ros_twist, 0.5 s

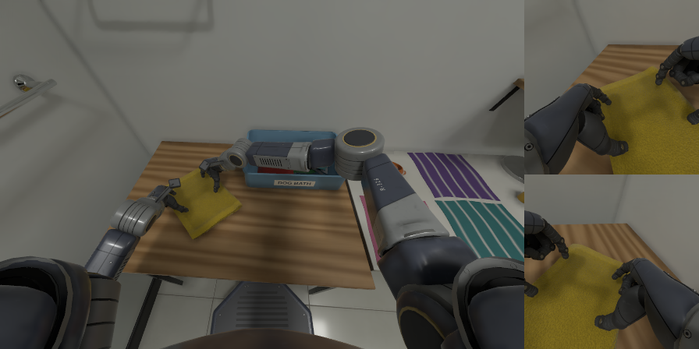R 501 206 60, -23 28 -93, 74 67 2, 51, tips 15 2 124, 15 92 125, 7 43 74, -10 40 66, -22 39 60. L 418 300 60, 26 -25 -93, -73 -68 -2, 51, tips 15 -2 124, 15 -92 125, 7 -43 74, -10 -40 66, -22 -39 60. Base. Head 0 52. Camera 108 2 614, 61 0 -79, 0 -100 0

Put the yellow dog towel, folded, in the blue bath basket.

right_twist: {linear: {x: -0.002, y: -0.011, z: -0.060}, angular: {x: 0.00, y: 0.00, z: 0.00}}
right_gripper: {position: 0.049}
right_thumb: {thumb_x: 0.000, thumb_y: 0.003, thumb_z: 0.000}
right_index: {index_x: 0.000, index_y: -0.002, index_z: 0.000}
right_middle: {middle_x: 0.000, middle_y: 0.000, middle_z: 0.000}
right_ring: {ring_x: 0.000, ring_y: 0.000, ring_z: 0.000}
right_little: {little_x: 0.000, little_y: 0.000, little_z: 0.000}
left_twist: {linear: {x: -0.003, y: -0.011, z: -0.060}, angular: {x: -0.02, y: 0.02, z: 0.00}}
left_gripper: {position: 0.049}
left_thumb: {thumb_x: 0.000, thumb_y: -0.002, thumb_z: 0.000}
left_index: {index_x: 0.000, index_y: 0.000, index_z: 0.000}
left_middle: {middle_x: 0.000, middle_y: 0.000, middle_z: 0.000}
left_ring: {ring_x: 0.000, ring_y: 0.000, ring_z: 0.000}
left_little: {little_x: 0.000, little_y: 0.000, little_z: 0.000}
cmd_vel: {linear: {x: 0.000, y: 0.000}, angular: {z: 0.000}}
head: {pan: 0.00, tilt: 0.00}
